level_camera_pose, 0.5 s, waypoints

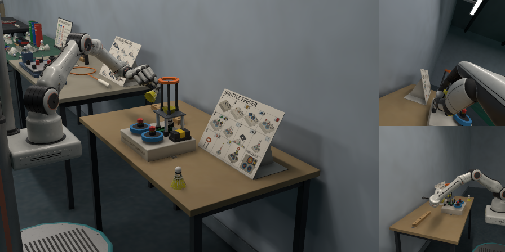R -168 662 2371, 64 61 -47, 26 -74 -62, 10, tips 21 43 177, 22 85 179, 9 62 98, -14 58 87, -31 56 79. Base. Camera 875, 0 35 94, 100 0 0
R458665843564561453526426438010t500500500i500500500m500500500r500500500l500500500 B500500500

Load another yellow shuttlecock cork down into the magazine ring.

R463652828543554428556421474000t500505498i500495499l500499501
